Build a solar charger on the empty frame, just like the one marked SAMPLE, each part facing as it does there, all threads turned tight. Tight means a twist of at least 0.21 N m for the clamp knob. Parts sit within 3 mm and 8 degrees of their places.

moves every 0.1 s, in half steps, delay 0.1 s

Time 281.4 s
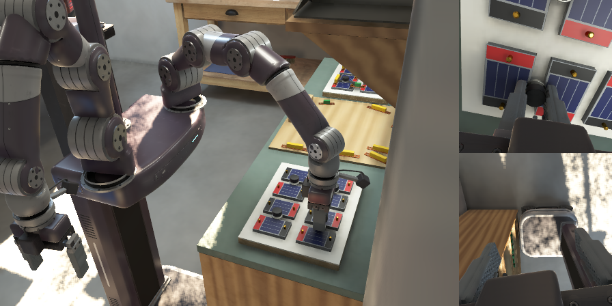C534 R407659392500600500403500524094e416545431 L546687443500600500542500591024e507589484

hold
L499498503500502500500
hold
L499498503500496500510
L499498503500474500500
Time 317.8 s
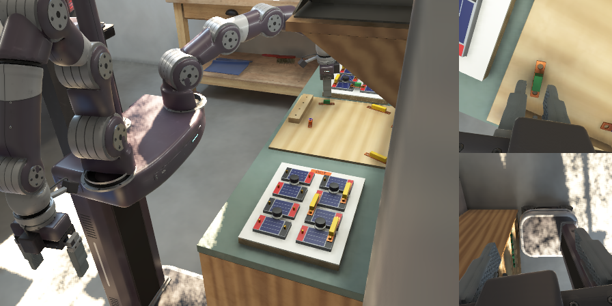C534 R407659393500600500403500524094e416545432 L583684614509599505484506401024e524598577

L496536497
L499532498
L496524497
L499514498500500500473
hold
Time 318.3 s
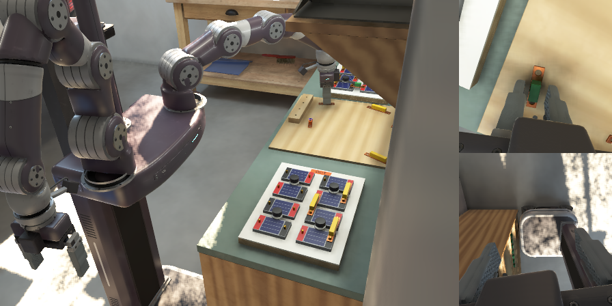C534 R407659393500600500403500524094e416545432 L582691613507600505485506401027e525604578

hold
hold
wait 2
L497484499
L498468496
L498442492
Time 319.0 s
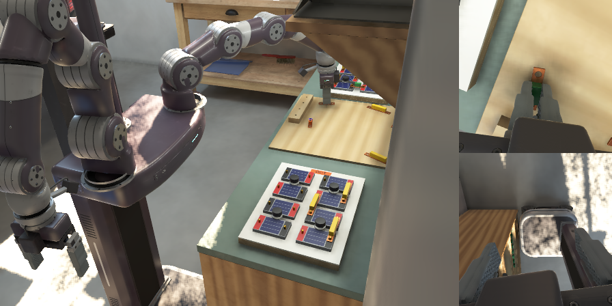C534 R407659393500600500403500524094e416545432 L582692613507600505485506401011e525604578

L494426479
L480432438498502501500
L466454394
L458470369498504501500
L457480362496506502500
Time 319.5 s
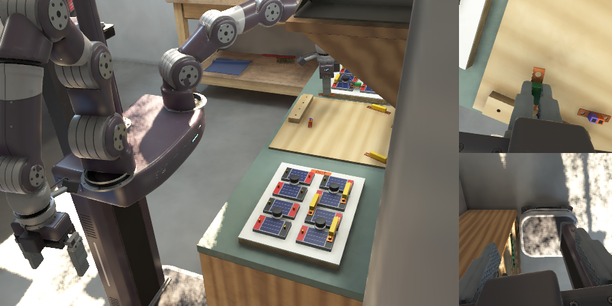C534 R407659393500600500403500524094e416545432 L579678602508600505484506401011e521586570

L456488363
L457492365497506504500
L457492362497506504500
L457494362495506503500
L457496362495506503500
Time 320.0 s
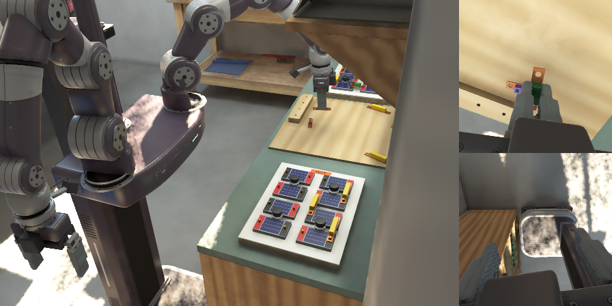C534 R407659393500600500403500524094e416545432 L568674567508600504480505402011e515569552

L457496362496508502500
L458498364496508502500
L458498364495508503500
L458498364495508503500
Re501500502 L456500363496506502500e485486431
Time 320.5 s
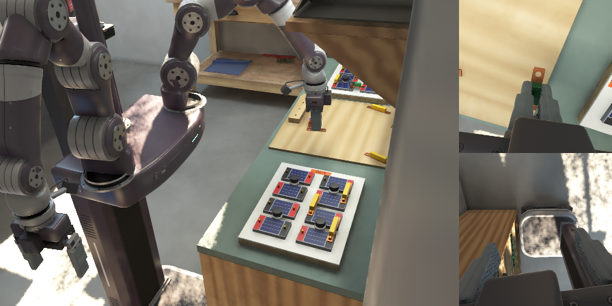C534 R407659392500600500403500524094e416545432 L558673533507600502474503404011e509563534

Re499496494 L456500363496506500500e493492459
L458502364494508501500
L458500364496508502500
L456502363496508502500
L457502362
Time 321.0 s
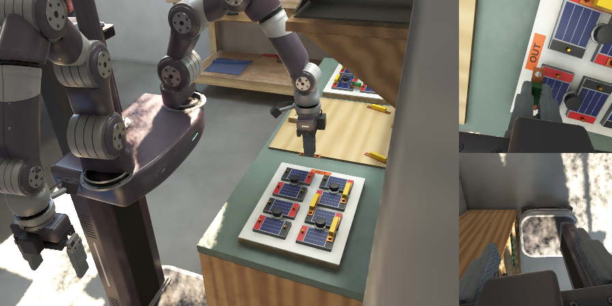C534 R406659392500600500403500524094e416545431 L547674498506600500468502405011e504561516

L458502364494506501500
L458502364495508503500
L457504367
L459506375496506500500
L465508386496506500500
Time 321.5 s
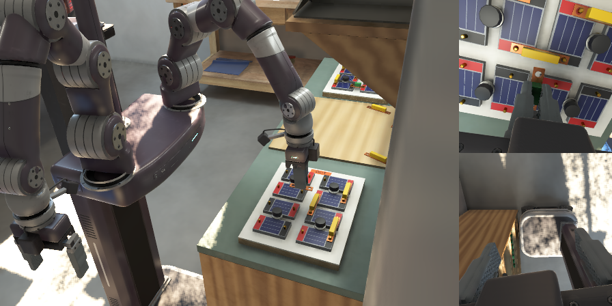C534 R406659392500600500403500524094e416545431 L536674463505600498463500407011e499566498

L470510405
L476510427496504502500
L485510452
L491510473497502499500
L495506489
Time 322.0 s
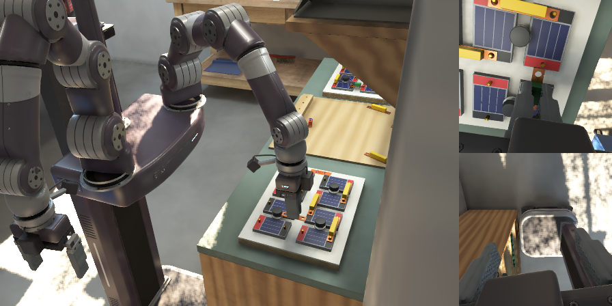C534 R406659392500600500403500524094e416545431 L529677441505600496460499409011e496573486

L497502499
hold
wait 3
L500498504
hold
hold
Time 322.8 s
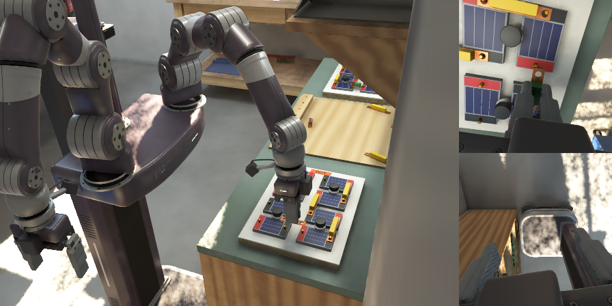C534 R406659392500600500403500524094e416545431 L529678440506600495459498409011e495574485

hold
Re502510513 L500512504e501514502
L500524504
L501528506
L502524504500502500500
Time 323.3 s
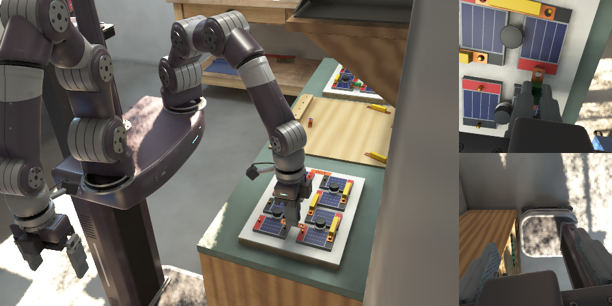C534 R406659392500600500403500524094e417546433 L529681440506600495459498409011e496577485

L499524503
L498518501
L499512503
L499506503
hold
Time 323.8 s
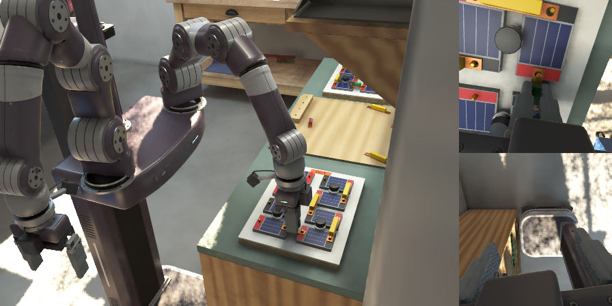C534 R406659392500600500403500524094e416546433 L529686440505600496458498409011e497580483

hold
L499502503500500500511
L499500503
hold
hold
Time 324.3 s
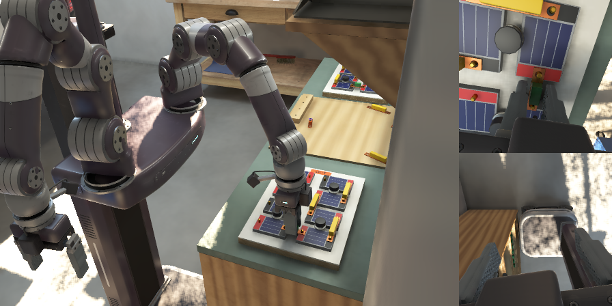C534 R406659392500600500403500524094e416546433 L529687440505600496459498409022e497580483

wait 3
L499486503
L502472508500498500500
L506462535498488501500
L514462567499478503503
L521468599499470503500
